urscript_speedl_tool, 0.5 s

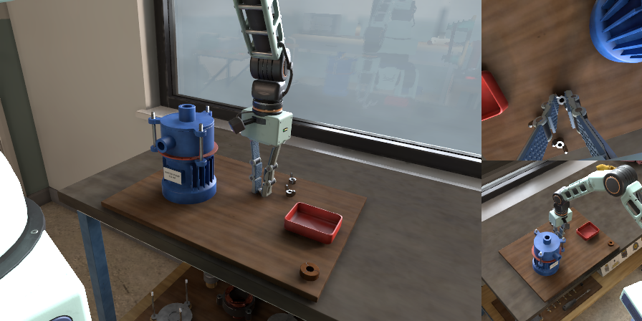R 64 390 694, 0 100 0, -80 0 61, 16. Base. Camera 423, 2 42 91, 100 -4 0

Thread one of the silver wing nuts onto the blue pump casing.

speedl(in_tool([-0.001, 0.001, -0.126, 0.00, 0.00, -0.59]), a=5)
rq_move(240)
set_base([0.000, 0.000, 0.000])
